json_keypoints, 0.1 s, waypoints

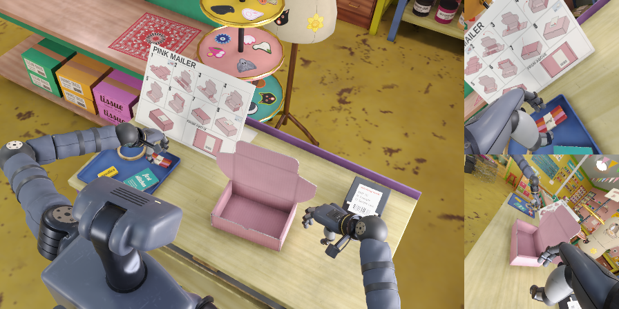R 520 -212 1025, 6 16 -98, 32 93 17, 46, tips 15 17 124, 24 77 125, 6 78 125, -10 40 66, -22 39 59. L 557 401 906, 1 0 -100, -100 -7 -1, 46, tips 15 -16 124, 24 -77 126, 6 -77 125, -10 -40 66, -22 -39 59. Base. Camera -199 -405 2190, 54 35 -76, 56 -83 1
{"right": {"points": [513.3, -231.2, 1143.5, 509.8, -242.3, 1019.6, 530.7, -181.0, 1031.0], "thumb": [15.0, 16.7, 124.0], "index": [24.0, 77.2, 125.4], "middle": [5.9, 77.8, 125.3], "ring": [-9.9, 40.4, 66.5], "little": [-21.7, 39.5, 59.3]}, "left": {"points": [555.4, 400.7, 1025.7, 523.8, 398.3, 905.3, 589.8, 403.0, 906.1], "thumb": [15.2, -16.1, 124.2], "index": [23.6, -77.3, 125.5], "middle": [6.1, -77.4, 125.4], "ring": [-9.7, -40.0, 66.3], "little": [-21.5, -39.1, 59.2]}, "base": [0.0, 0.0, 0.000]}

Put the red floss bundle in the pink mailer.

{"right": {"points": [513.7, -231.3, 1143.8, 510.2, -242.6, 1020.0, 530.5, -181.2, 1031.2], "thumb": [15.1, 16.6, 124.0], "index": [23.2, 76.9, 125.4], "ring": [-9.9, 40.5, 66.3], "little": [-21.5, 39.5, 59.3]}, "left": {"points": [555.5, 400.8, 1024.5, 522.7, 398.3, 904.1, 591.1, 403.2, 904.9], "thumb": [15.2, -14.1, 124.2], "index": [23.6, -79.2, 125.6], "middle": [6.4, -79.4, 125.1], "ring": [-9.7, -40.0, 66.5], "little": [-21.5, -38.6, 59.4]}, "base": [0.0, 0.0, 0.001]}
